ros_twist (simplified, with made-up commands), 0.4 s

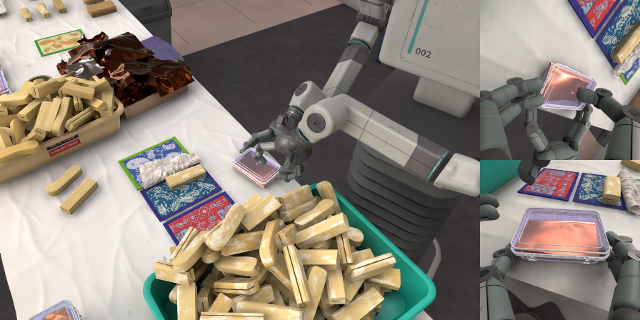R 328 -335 819, 87 -5 -49, -2 -100 7, 114, tips 0 -66 146, 12 66 146, -12 64 147. L 373 -282 865, 15 -45 -88, 29 -83 47, 40, tips 0 29 130, 12 -28 131, -12 -28 131. Camera 986 81 1641, -55 -42 -72, -61 79 1

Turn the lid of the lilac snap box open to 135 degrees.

right_twist: {linear: {x: 0.000, y: -0.002, z: -0.004}, angular: {x: 0.00, y: 0.00, z: 0.00}}
right_gripper: {position: 0.099}
right_thumb: {thumb_x: 0.000, thumb_y: 0.000, thumb_z: 0.000}
right_index: {index_x: 0.000, index_y: 0.000, index_z: 0.000}
right_middle: {middle_x: 0.000, middle_y: 0.000, middle_z: 0.000}
left_twist: {linear: {x: -0.002, y: -0.004, z: -0.043}, angular: {x: 0.00, y: 0.00, z: 0.00}}
left_gripper: {position: 0.040}
left_thumb: {thumb_x: 0.000, thumb_y: 0.000, thumb_z: 0.000}
left_index: {index_x: 0.000, index_y: 0.000, index_z: 0.000}
left_middle: {middle_x: 0.000, middle_y: 0.000, middle_z: 0.000}
